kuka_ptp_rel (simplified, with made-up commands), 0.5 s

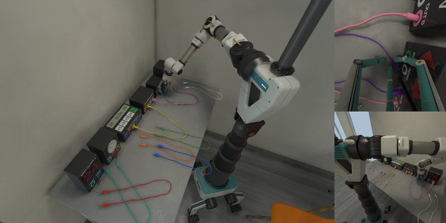R joints 60 95 -110 107 61 -38 86, 311 -633 28, 12 -9 -99, 54 -83 14, 25, tips 0 -19 199, 16 9 199, -16 9 200. Torso joints 479. Base. Camera 576 498 1029, -18 -66 -73, -98 22 4

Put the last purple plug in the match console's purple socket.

PTP_REL {A1 -0.80, A2 -1.24, A3 -0.52, A4 -1.30, A5 -0.67, A6 1.31, A7 0.97}
GRIP(10.8)
SET_thumb({thumb_x 0.0, thumb_y 7.4, thumb_z 0.0})
SET_index({index_x -6.5, index_y -3.7, index_z -0.5})
SET_middle({middle_x 8.4, middle_y -4.4, middle_z -0.2})
